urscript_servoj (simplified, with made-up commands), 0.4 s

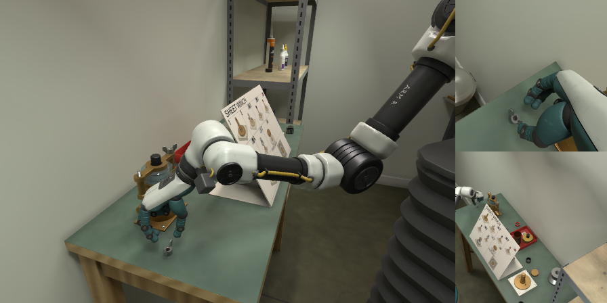R joints 23 10 85 0 -72 16, 562 -329 57, 0 0 -100, 96 -29 0, 30, tips 15 25 125, 24 69 125, 6 69 125, -10 40 66, -21 39 59. Torso joints 457. Base. Camera 607 100 434, -36 -83 -41, -92 40 1
servoj([0.3950, 0.1757, 1.4799, -0.0086, -1.2540, 0.2833])
rq_move(176)
set_thumb([0.015, 0.025, 0.125])
set_index([0.024, 0.069, 0.125])
set_middle([0.006, 0.069, 0.125])
set_ring([-0.010, 0.040, 0.066])
set_little([-0.021, 0.039, 0.059])
set_torso([0.457])
set_base([0.000, 0.000, 0.0000])

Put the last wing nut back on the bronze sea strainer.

servoj([0.3755, 0.1601, 1.3798, -0.0261, -1.1356, 0.2914])
set_thumb([0.015, 0.024, 0.125])
set_index([0.023, 0.069, 0.125])
